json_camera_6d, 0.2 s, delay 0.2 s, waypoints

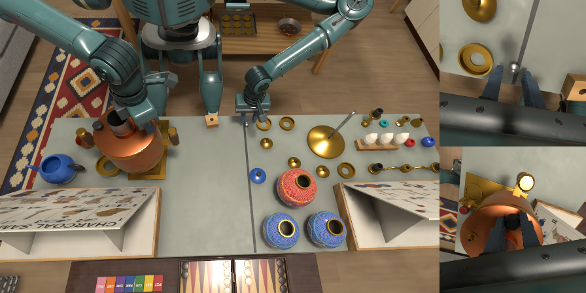R -183 -55 584, -3 43 90, 56 75 -35, 24. L 106 -101 857, -2 44 90, -100 2 -3, 31. Base. Camera 770, 2 -44 -90
{"right": {"position": [-0.183, -0.055, 0.584], "rotation": [0.827, -0.496, 0.263, 0.561, 0.752, -0.345], "gripper": 0.024}, "left": {"position": [0.106, -0.101, 0.857], "rotation": [0.026, 0.896, -0.442, -0.999, 0.015, -0.028], "gripper": 0.031}, "base": [0.000, 0.000, 0.000]}

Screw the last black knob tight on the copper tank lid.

{"right": {"position": [-0.183, -0.055, 0.584], "rotation": [0.825, -0.498, 0.265, 0.564, 0.751, -0.343], "gripper": 0.032}, "left": {"position": [0.104, -0.094, 0.876], "rotation": [0.015, 0.896, -0.444, -1.000, 0.006, -0.023], "gripper": 0.031}, "base": [0.000, 0.000, 0.000]}
